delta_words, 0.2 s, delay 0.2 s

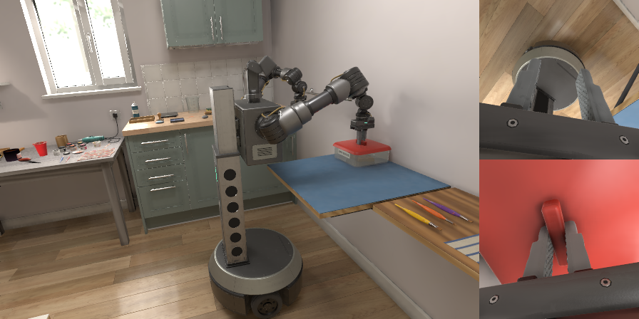R 605 433 1412, -1 100 0, -96 -1 -27, 15. L 358 370 1773, 0 100 0, 66 0 -75, 42. Base. Camera 531, -2 32 95, 100 7 0

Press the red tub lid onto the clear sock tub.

R down 20 tipaway 0 close 15 L right 0 B500500500
